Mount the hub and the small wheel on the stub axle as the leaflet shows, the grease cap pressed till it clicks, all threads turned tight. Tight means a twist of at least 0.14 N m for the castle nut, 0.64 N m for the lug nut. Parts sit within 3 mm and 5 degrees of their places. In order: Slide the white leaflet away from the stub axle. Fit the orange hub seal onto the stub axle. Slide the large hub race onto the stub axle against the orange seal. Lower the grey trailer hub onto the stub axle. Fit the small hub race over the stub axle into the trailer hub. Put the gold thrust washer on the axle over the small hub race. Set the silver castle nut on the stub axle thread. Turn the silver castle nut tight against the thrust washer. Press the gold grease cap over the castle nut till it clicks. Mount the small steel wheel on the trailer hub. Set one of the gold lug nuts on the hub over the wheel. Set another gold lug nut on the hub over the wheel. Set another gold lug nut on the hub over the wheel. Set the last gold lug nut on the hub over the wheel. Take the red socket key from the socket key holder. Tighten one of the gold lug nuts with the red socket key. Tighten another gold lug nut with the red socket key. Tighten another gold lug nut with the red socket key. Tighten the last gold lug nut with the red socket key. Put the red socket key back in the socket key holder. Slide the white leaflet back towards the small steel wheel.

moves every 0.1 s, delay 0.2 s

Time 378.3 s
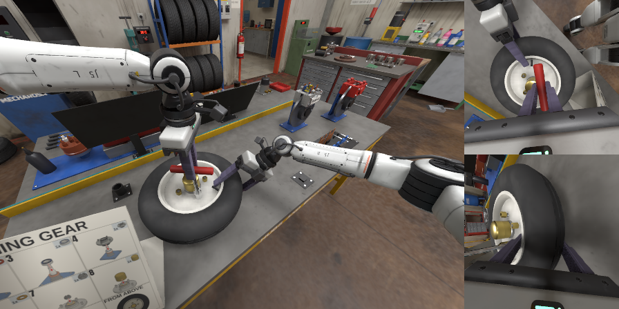C543 R494625335430571491571570509094e594558291 L472587321496600500489499401021e408511288 E500543

L499500500498550500500e498506501
L500500499498551500500
L500500499498551501500
L500500500500498500500
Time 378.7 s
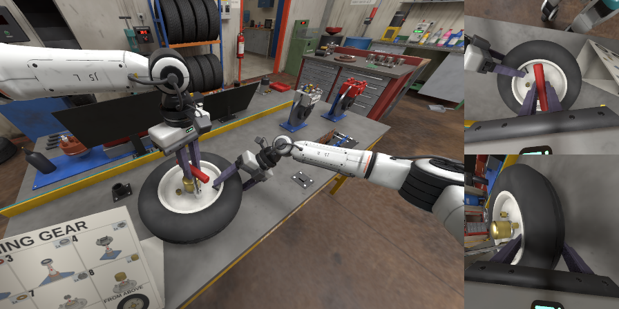C543 R494625335430571491571570509094e594558291 L472586322497600501424498435021e406514289 E500543

hold
hold
hold
hold
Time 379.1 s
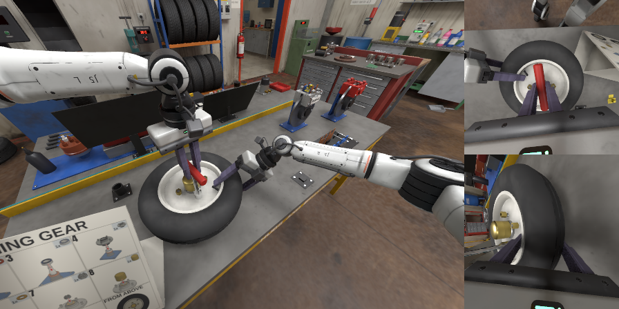C543 R494625335430571491571570509094e594558291 L472587322497600501425498433021e406515289 E500543

L500499500500512500500
L500499500499524500500e500500500
L500500500499533500500
L500499500499539501500
L500499500499542501500
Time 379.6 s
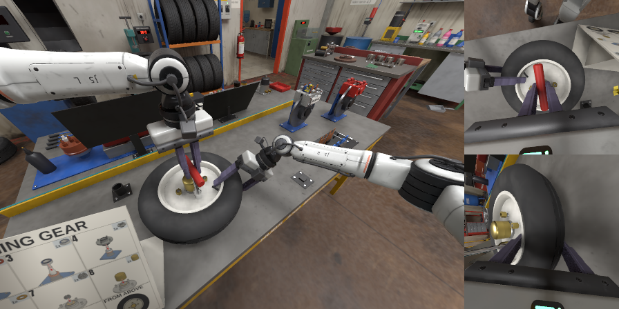C543 R494625335430571491571570509094e594558291 L472587322497600501415498448021e406515289 E500543

L499500500498542501500
L499500499498542501500e501502501
L499500499498542502500
L499500499499542502500
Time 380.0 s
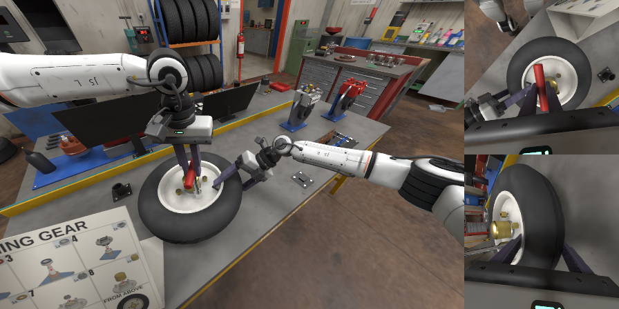C543 R494625335430571491571570509094e594558291 L472587322498600502400498507021e405518290 E500543

L499500499499541502500
L499500499498534502500
L500499500498525501540
L500499499499514501540
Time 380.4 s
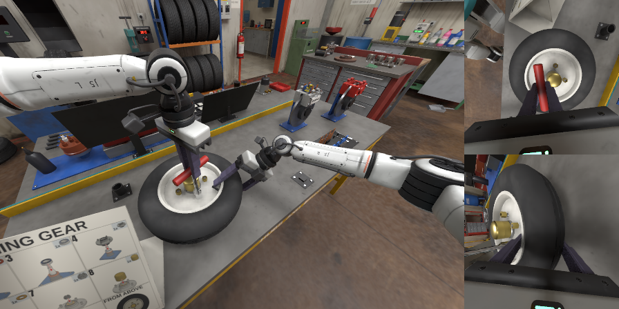C543 R494624335430571491571570509094e594558291 L472587322498600502424497565021e405520290 E500543

L499499499499506501540
L499499499499502501540
L499499499499500501540
L501500500500500500526
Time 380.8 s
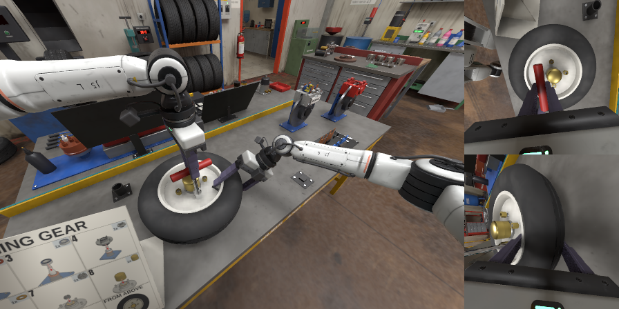C543 R494624335430571491571570509094e594558291 L472587322498600502443497582021e405521290 E500543

L501501500500500500500
hold
hold
hold
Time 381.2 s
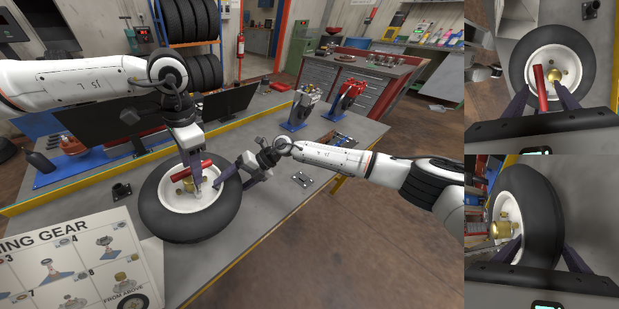C543 R494624335430571491571570509094e594558291 L472586322497600501444497582066e405521290 E500543

L499484500500486500500
L499470500500471500500e503480496
L500477500500458500500e504483497
L500493500499448500500e503490498
